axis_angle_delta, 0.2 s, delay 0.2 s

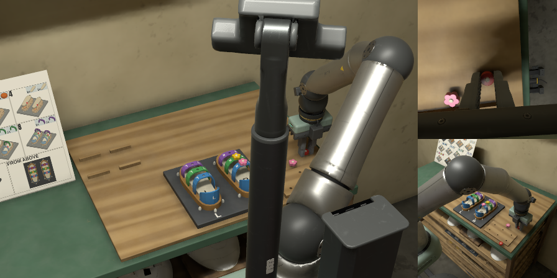R 475 -303 29, 7 -2 -100, -6 -100 1, 18. Base. Camera -688 532 1141, 72 -33 -61, -42 -91 -1

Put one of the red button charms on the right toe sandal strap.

position: 0.3 1.7 3.0; gripper: 0.0
